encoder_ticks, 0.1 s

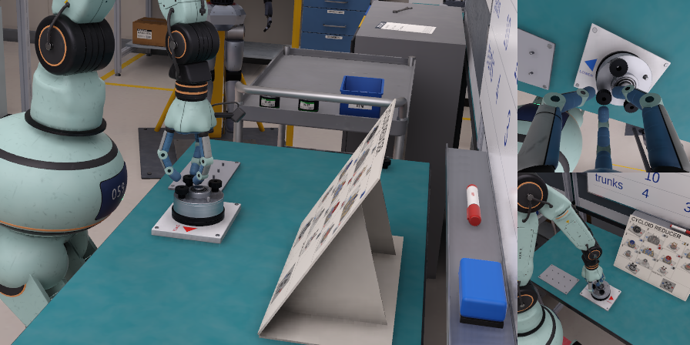R joints 25 7 142 8 24 64, 249 -126 86, 0 0 -100, -12 -99 0, 30, tips 0 -23 147, 20 11 147, -21 11 147. Torso joints 262. Base. Camera 662 -1606 656, -17 92 -34, 98 20 5
2333,2127,3659,2144,2319,2781,30,0,-23,147,20,11,147,-21,11,147,262,0,0,2048

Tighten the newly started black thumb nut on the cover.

2334,2127,3661,2146,2317,2440,30,0,-23,146,20,11,147,-20,12,147,262,0,0,2048
